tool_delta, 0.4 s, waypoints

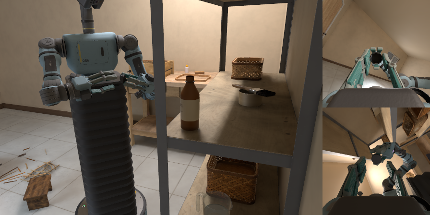R -214 211 954, 83 -7 56, -24 85 46, 56. L -152 210 999, -59 -37 -72, -51 -52 69, 32. Camera 1454, -1 33 95, 100 4 0

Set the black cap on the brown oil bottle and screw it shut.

R500500511 L500501501500500500486
